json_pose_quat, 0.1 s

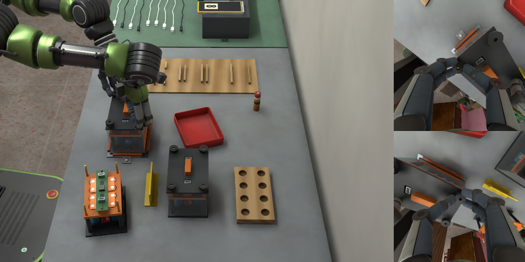R 647 -129 120, 0 0 -100, 68 -74 0, 10, tips 0 -14 144, 12 12 146, -12 13 146. L 556 -26 118, -1 0 -100, 79 -62 -1, 9, tips 0 14 143, 12 -12 146, -12 -13 146. Base. Camera 983 -1060 1004, -14 71 -69, 98 19 0
{"right": {"position": [0.647, -0.129, 0.120], "rotation": [0.001, 0.932, 0.362, 0.000], "gripper": 0.010, "thumb": [0.000, -0.014, 0.144], "index": [0.012, 0.012, 0.146], "middle": [-0.012, 0.013, 0.146]}, "left": {"position": [0.556, -0.026, 0.118], "rotation": [0.003, -0.899, -0.438, 0.002], "gripper": 0.009, "thumb": [0.000, 0.014, 0.143], "index": [0.012, -0.012, 0.146], "middle": [-0.012, -0.013, 0.146]}, "base": [0.000, 0.000, 0.000]}

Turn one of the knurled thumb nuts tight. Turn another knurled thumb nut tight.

{"right": {"position": [0.648, -0.128, 0.122], "rotation": [0.001, 0.993, 0.121, 0.001], "gripper": 0.000, "thumb": [0.000, -0.002, 0.139], "index": [0.012, 0.002, 0.141], "middle": [-0.012, 0.000, 0.140]}, "left": {"position": [0.556, -0.027, 0.119], "rotation": [0.002, -0.979, -0.204, 0.002], "gripper": 0.000, "thumb": [0.000, -0.003, 0.135], "index": [0.012, 0.004, 0.139], "middle": [-0.012, 0.002, 0.139]}}
